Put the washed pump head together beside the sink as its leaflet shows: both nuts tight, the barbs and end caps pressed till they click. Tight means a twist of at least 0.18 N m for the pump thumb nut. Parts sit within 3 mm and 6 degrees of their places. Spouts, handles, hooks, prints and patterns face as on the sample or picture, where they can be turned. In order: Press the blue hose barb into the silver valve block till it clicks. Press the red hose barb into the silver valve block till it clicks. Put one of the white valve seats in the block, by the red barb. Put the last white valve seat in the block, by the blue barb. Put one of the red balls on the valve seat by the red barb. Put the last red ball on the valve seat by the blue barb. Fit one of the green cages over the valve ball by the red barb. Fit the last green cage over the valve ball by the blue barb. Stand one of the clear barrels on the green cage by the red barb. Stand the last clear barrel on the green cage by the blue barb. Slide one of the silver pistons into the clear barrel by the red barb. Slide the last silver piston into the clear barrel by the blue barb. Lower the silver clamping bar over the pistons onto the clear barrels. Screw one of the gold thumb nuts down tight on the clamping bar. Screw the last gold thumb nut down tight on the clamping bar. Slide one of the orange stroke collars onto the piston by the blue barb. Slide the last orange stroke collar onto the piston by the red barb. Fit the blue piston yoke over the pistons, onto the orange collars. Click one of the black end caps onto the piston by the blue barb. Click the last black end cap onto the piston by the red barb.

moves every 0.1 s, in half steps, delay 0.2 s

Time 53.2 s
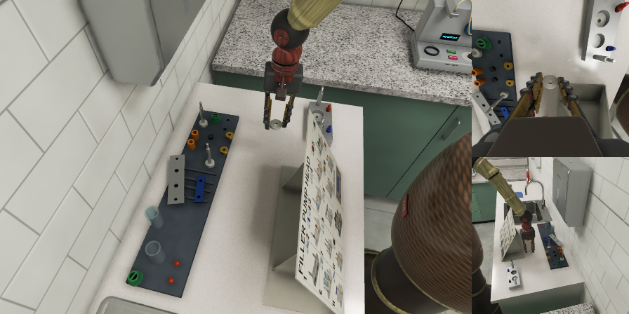C553 R529659402499600499599501489035e585507368

R598534549494500499500
R593546533494500499500
R583554522493500501500
R568552507496498500500
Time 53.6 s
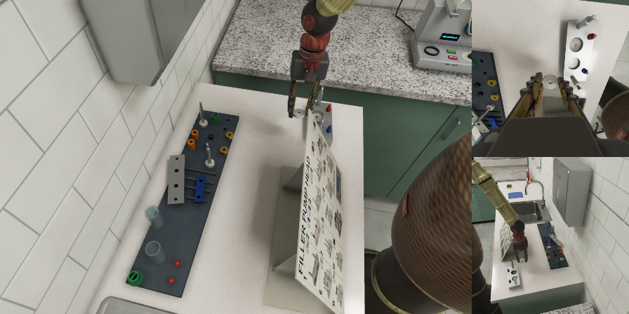C553 R548663415499600495599500490035e593508378

R551546501
R530532497500500500500
R515522496
R505510498500500500500
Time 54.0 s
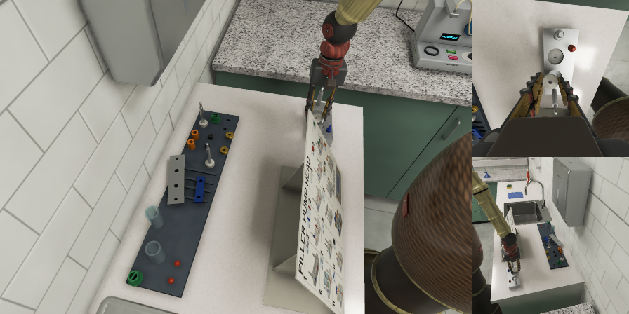C553 R562674418499600491600500491035e597513386

hold
hold
hold
hold
